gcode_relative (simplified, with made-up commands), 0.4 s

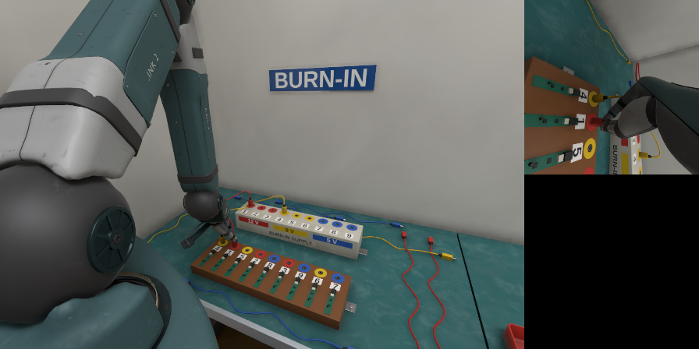R 415 263 65, 42 -16 -89, 37 93 1, 0, tips 14 40 124, 16 55 126, 6 45 63. Base. Camera 62 -236 508, 64 66 -39, 70 -71 -6

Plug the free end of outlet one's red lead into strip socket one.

G91 G1 X-1.0 Y-1.4 Z-5.0
